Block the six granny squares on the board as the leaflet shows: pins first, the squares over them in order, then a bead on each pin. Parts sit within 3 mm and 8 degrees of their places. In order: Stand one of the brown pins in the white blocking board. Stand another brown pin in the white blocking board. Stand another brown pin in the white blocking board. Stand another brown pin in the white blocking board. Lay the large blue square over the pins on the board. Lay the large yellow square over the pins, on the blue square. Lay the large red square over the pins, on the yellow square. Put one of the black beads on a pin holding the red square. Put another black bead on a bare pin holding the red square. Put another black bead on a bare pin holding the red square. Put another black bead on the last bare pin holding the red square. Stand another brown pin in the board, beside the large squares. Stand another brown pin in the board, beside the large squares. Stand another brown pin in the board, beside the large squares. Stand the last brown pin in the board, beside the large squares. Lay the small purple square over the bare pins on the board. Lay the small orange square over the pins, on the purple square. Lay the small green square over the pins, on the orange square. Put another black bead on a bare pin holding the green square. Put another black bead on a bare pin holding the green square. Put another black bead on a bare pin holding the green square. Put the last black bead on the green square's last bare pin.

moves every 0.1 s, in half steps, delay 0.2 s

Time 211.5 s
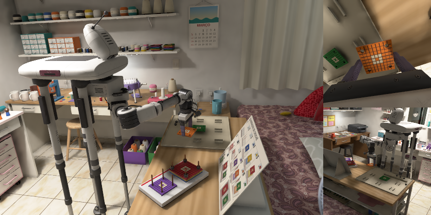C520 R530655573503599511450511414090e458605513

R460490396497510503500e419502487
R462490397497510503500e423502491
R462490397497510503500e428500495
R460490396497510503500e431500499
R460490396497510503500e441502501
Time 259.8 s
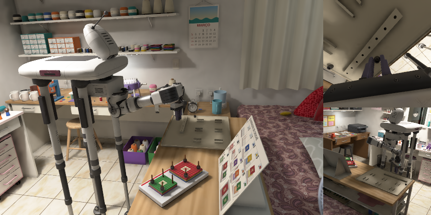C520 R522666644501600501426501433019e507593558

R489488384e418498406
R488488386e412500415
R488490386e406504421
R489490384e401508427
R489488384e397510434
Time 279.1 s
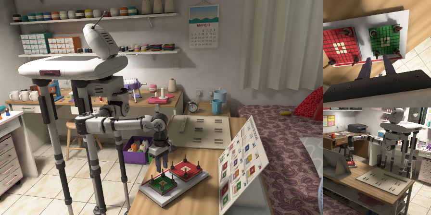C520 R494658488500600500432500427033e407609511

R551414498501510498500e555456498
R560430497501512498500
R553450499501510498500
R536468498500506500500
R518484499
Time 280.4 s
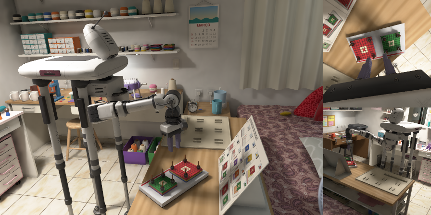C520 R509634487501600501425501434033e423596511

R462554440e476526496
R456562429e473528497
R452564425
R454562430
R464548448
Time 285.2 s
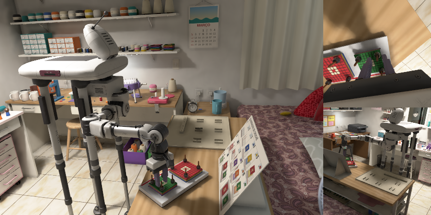C520 R494661465500600501425501434031e415610509

R506422507
R512414518e509450508
R528420542
R544436565
R558452579500500500500
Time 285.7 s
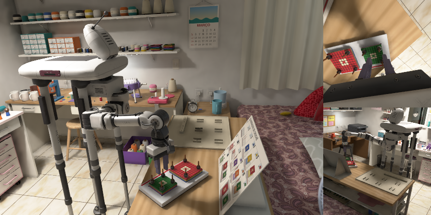C520 R495645467501600501425501434031e416603510

R555464580e524476504
R542476564e520478504
R528486540
R516492520
hold
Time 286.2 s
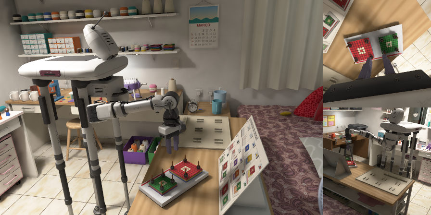C520 R508635486500600501425501434031e422596511

hold
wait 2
R500500500498500499500
hold
R500500500
hold
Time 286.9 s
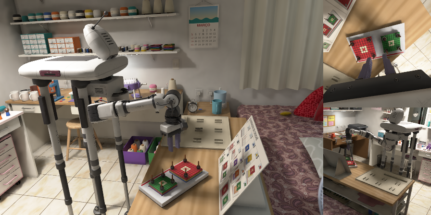C520 R509634487501600501425501434031e423595511

hold
hold
hold
hold
hold
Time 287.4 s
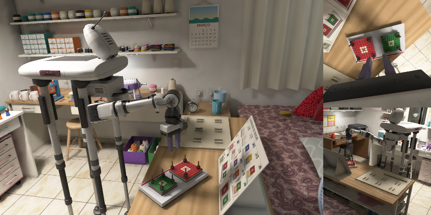C520 R509634487501600500425501434031e423595511

hold
hold
hold
hold
hold
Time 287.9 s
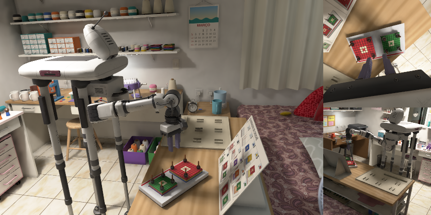C520 R509634487501600500425501434031e423595511

done
